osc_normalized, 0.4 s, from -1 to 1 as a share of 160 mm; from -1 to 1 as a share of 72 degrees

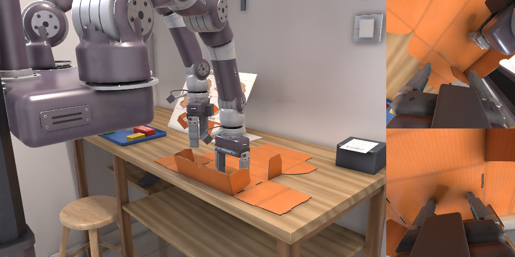R 471 -43 15, 0 0 -100, 4 -100 0, 82. L 466 99 98, -2 -2 -100, -84 -55 3, 92. Base. Camera -214 -734 428, 60 76 -26, 78 -63 -3

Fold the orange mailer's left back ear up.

[0.003, 0.000, -0.002, 0.000, 0.000, 0.000, -0.74, 0.451, 0.217, -0.117, -0.011, 0.011, 0.543, -0.96, 0.000, 0.000, 0.000]
